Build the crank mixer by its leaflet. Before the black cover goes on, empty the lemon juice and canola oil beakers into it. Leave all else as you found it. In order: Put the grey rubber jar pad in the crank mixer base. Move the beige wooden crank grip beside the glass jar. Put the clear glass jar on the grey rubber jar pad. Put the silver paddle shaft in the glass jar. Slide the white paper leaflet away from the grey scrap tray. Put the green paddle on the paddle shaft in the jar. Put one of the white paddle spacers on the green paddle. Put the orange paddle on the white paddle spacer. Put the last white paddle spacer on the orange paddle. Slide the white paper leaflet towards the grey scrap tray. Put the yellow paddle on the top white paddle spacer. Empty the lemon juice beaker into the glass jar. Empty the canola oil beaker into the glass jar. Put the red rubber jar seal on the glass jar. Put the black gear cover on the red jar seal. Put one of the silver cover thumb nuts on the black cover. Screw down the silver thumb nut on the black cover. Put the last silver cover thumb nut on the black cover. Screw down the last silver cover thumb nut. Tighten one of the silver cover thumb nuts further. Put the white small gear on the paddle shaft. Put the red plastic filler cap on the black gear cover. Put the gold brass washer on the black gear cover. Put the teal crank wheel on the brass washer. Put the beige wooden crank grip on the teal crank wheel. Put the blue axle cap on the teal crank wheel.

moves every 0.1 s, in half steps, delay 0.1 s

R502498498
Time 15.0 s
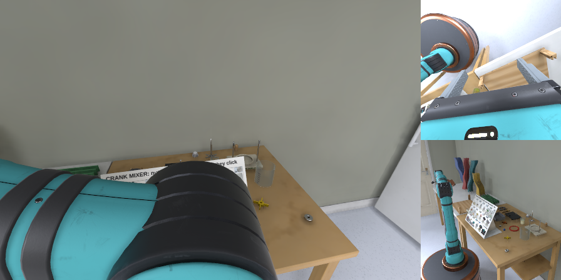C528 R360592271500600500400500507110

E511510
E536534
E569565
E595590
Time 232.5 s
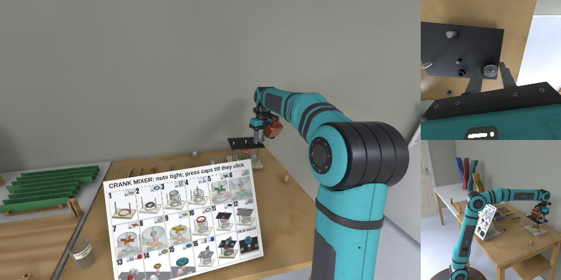C528 R561615461500600500589500546037

R501498498500362500500
R501498498500354500500
R502498499500350500500
R499498498500348500500
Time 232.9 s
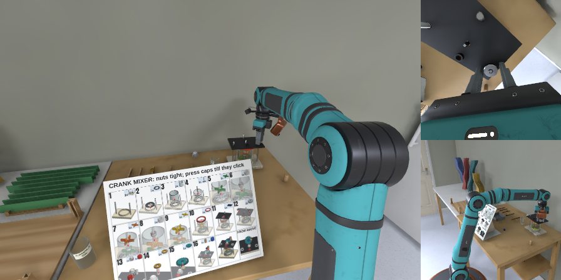C528 R561615461500600500546500589037

R499496498500348500500
R500496498500348500500
R500496498500348500500
R501498498502348501500
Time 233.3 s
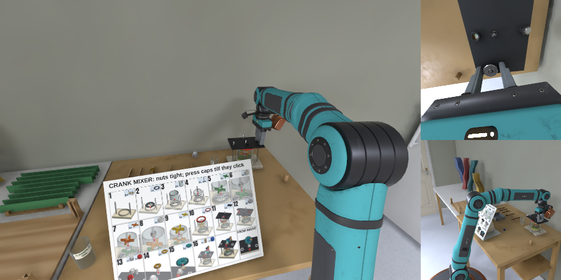C528 R561615461500600500468500595037

R501498498502348501500
R500498497501348501500
R500498497500348500500
R501498497500348500500
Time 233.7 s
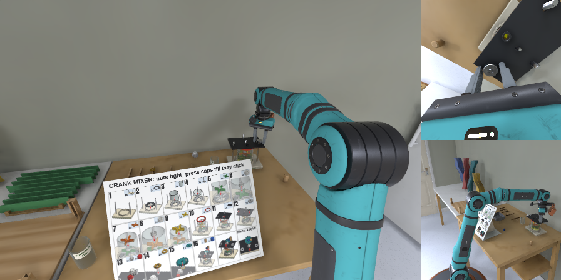C528 R561615461500600500410500543037

R501498498500348500500
R502496498500348500500
R500496498500348500500
R501496498500348500500
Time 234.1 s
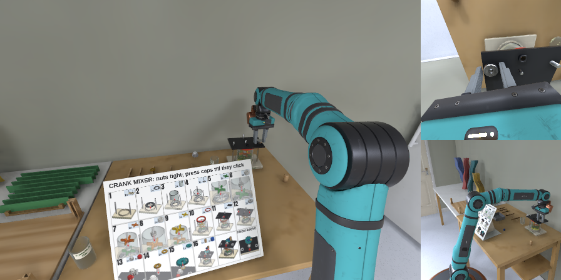C528 R561615461500600500411500455037

R501498498499348502500
R501498499499348501500
R501498497498348501500
R499498498500350500500
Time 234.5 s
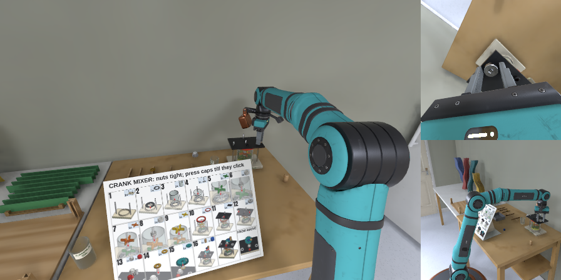C528 R561615461500600500471500404037

R500498498500350500500
R500496498500348500500
R500496498500348500500
R501496498500348500500
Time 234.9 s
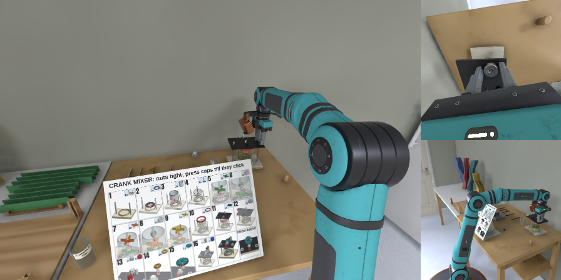C528 R561615461500600500539500408037

R501498498500368500500
R501498499500410500500
hold
R499498498
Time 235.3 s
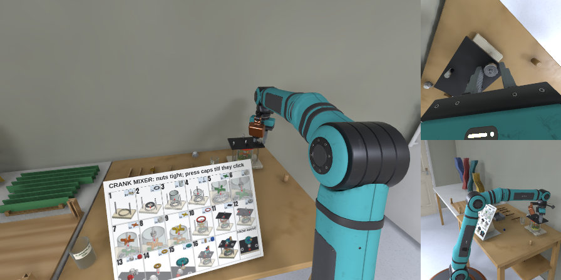C528 R561615461500600500590500457037

hold
hold
hold
hold
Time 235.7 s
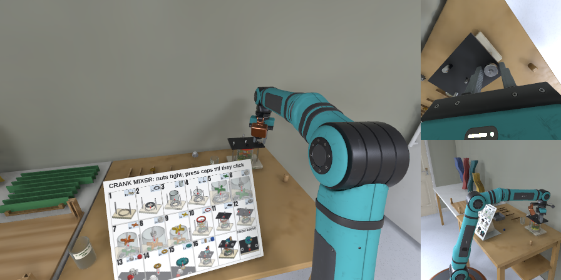C528 R561615461500600500593500464037

R501496497500500500463
hold
hold
hold
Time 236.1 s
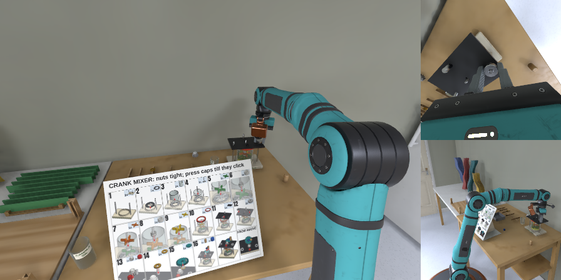C528 R561615461500600500593500464029

R499498498500520500500
R499498498500562500500
R499498498500604500500
R499498498500634500500
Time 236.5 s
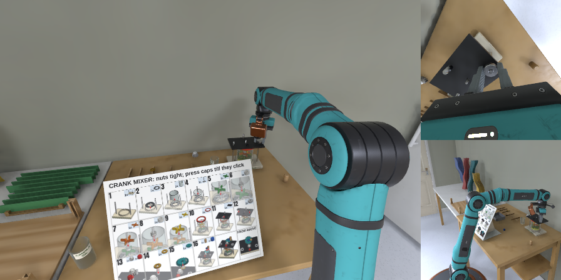C528 R561615461500600500586500450029

R502498499500646500500
R501498499500650500500
R501498498500650500500
R501498498500652500500
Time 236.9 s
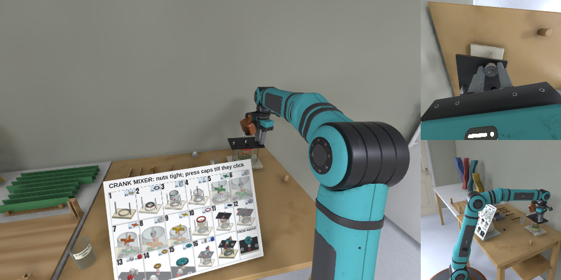C528 R561615461500600500537500407029

R500498498500652500500
R500498498500652500500
R500498498500652500500
R500498500500652500500
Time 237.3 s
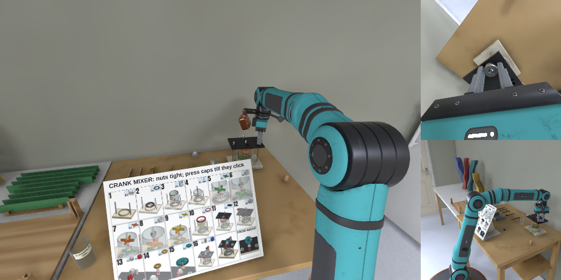C528 R561615461500600500459500409029

R500498500500652500500
R500498500500652500500
R500498500500652500500
R500498500500652500500
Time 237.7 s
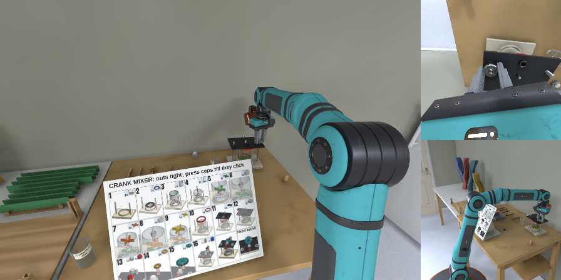C528 R561615461500600500406500466029

R500498500500652500500
R500498500500652500500
R500498500500652500500
R500498500500652500500
